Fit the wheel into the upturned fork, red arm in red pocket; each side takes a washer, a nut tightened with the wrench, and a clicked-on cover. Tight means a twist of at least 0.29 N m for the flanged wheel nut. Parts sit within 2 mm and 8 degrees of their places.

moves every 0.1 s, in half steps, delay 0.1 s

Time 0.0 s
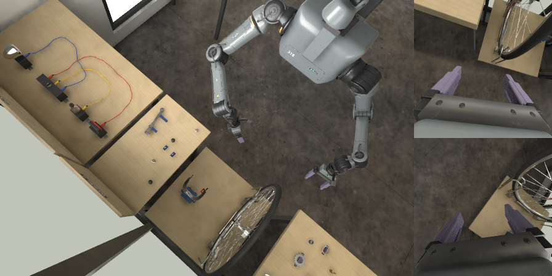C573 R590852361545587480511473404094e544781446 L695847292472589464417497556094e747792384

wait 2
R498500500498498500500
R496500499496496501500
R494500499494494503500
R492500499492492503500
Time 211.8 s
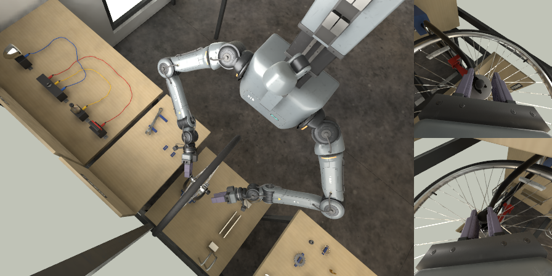C573 R513841295501547412537582544022e484776420 L547840266413547486463418456042e669765259

hold
hold
L499500504
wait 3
L500502502500500500460
L500502502500500500460
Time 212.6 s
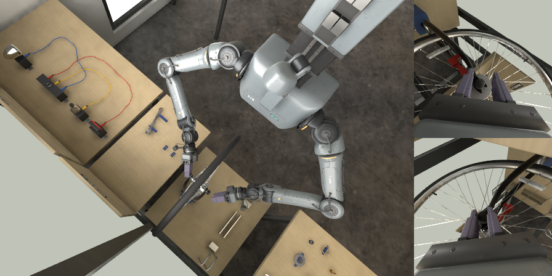C573 R513841295501547412537582544022e484776420 L547840267413547486463418456042e668766259

L500500502500500500460
L500500500
L500500500500500500471
hold
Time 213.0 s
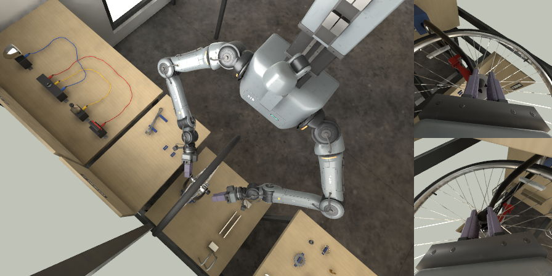C573 R513841295501547412537582544022e484776420 L547840267413547486463418456015e668766259

hold
hold
L498500502
L495500505
L491500508
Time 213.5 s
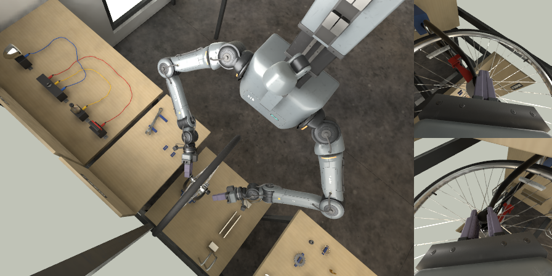C573 R513841295501547412537582544022e484776420 L547840267413547486463418456000e668766259

L491502510
L491502510
L491500510
L491500510
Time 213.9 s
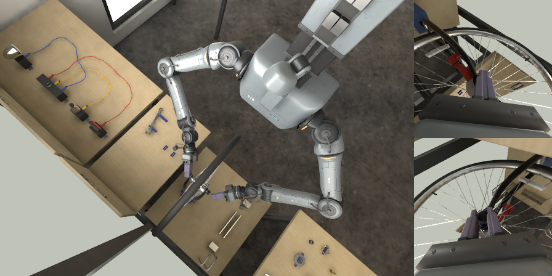C573 R513841295501547412537582544022e484776420 L545840269413547486463418456000e667767259

L491500510e487500498
L491500508
L489500508
L488500512
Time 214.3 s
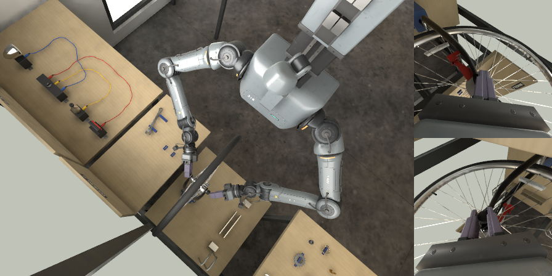C573 R513841295500547412537582544022e484776420 L544840270413548486463418456000e665767259

L485498517
L481498519
L477496522
L474496527
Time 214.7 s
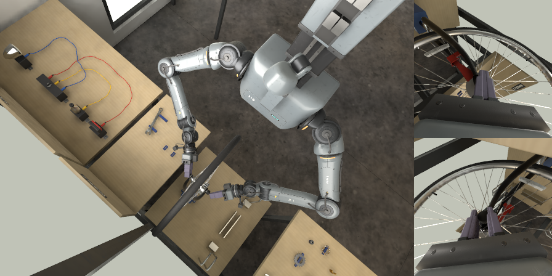C573 R513841295500547412537582544022e484776420 L543841270414548484462418456000e664768259

L471496529
L467494534
L466494536
L462494541
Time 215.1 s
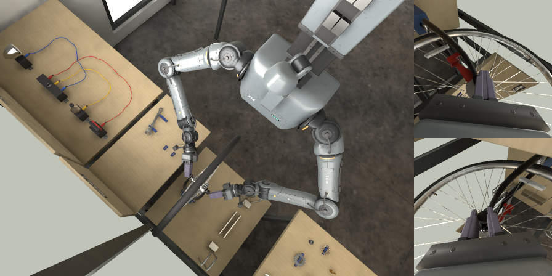C573 R513841295500547412537582544022e483776421 L543841270415549483462418456000e663769259

L459492544
L453492547
R491500508500500500500 L491502508500500502500
L493500509
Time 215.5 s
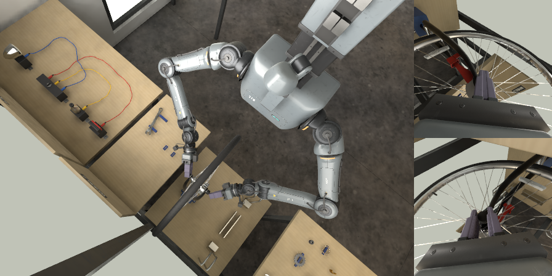C573 R513841295500547412537582544022e483776421 L543841269415550481462418456000e663769259

hold
L490498510502504502500
hold
hold
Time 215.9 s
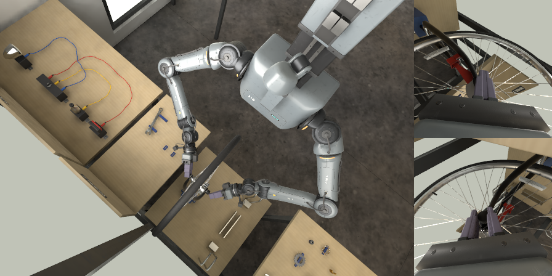C573 R513841295500547412537582544022e484776421 L543842269415550480462418457000e663769260

R497500505500500500500 L497500505500500500500
hold
hold
hold
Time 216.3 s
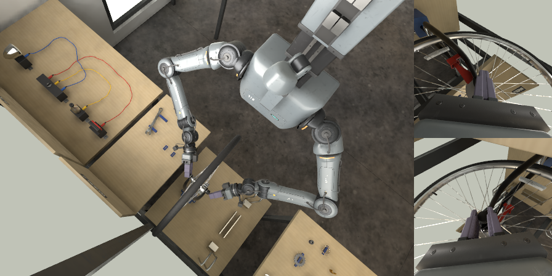C573 R513841295500547412537582544022e484776420 L543842269416550480462418457000e664769260

R498500502 L498500502500500500500
hold
hold
hold
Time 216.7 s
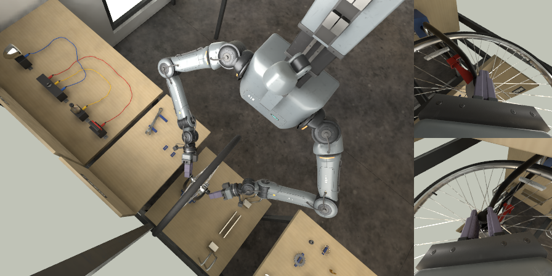C573 R513841295500547412537582544022e484776420 L543842269416550479462418457000e664769260

R498500502500500500520 L498500502500500500540
L498500502500500500540
L498500502500500500540
L498500502500500500540
L498500500500500500540
L498500500500500502535
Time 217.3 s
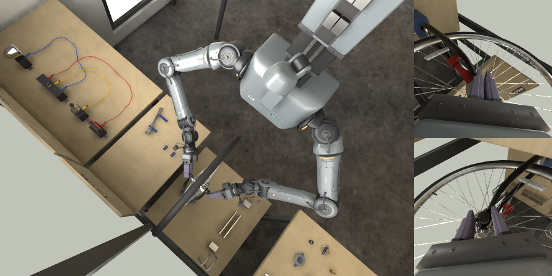C573 R513841295500547412537582544042e484776420 L543842269416550479462418457015e664769260

hold
hold
R498500502 L504500499502502500500
R485496519 L512494498502504502500
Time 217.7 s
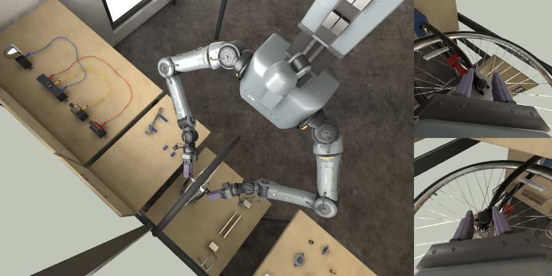C573 R513841295500547412537582544042e484776420 L543842269416550479462418457042e664769260

R472490537 L521486494
R462482553 L535476490
R459474560 L546464486
R460460566 L556458482
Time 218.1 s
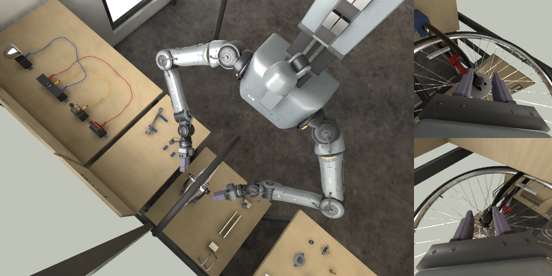C573 R506837305500547412537582544042e482771427 L549837268415549481462418456042e669766259

R461448570 L560456482
R463448567 L554460485
R467456556 L544464486
R475466543 L534472488
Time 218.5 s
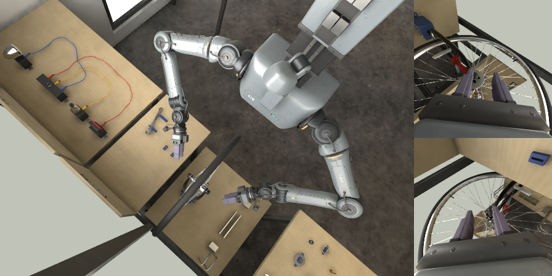C573 R498827319500547412537582544042e479757442 L561828264415549481462418456042e682756260

R483474529 L525480492
R491486516 L513490496
R497496505
hold
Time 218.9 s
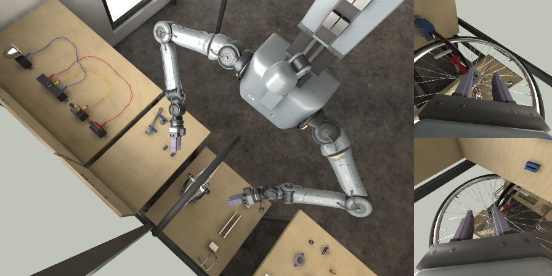C573 R495822325500547412537582544042e479749448 L566825263415549481462418456042e688751261

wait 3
L500500498
hold
L500500498
hold
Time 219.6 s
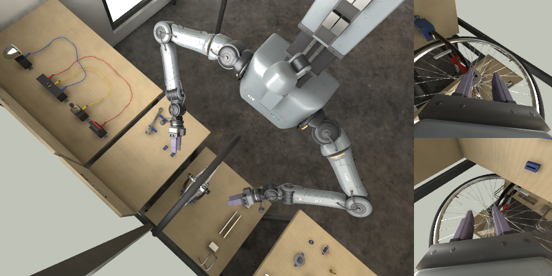C573 R495823325500547412537582544042e479749448 L565825262415549481462418456042e688751261

hold
hold
hold
hold
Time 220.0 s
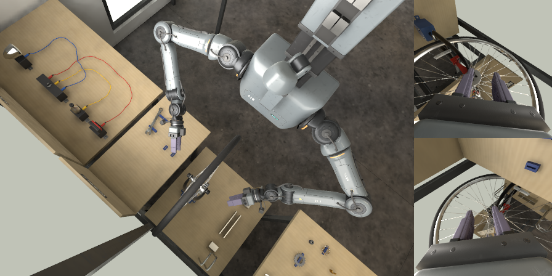C573 R495823325500547412537582544042e479749448 L565825262415549481462418456042e688751261

hold
hold
hold
hold
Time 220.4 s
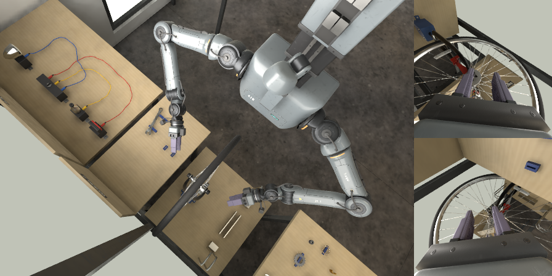C573 R495823325500547412537582544042e479749448 L565825262415549481462418456042e688751261

done
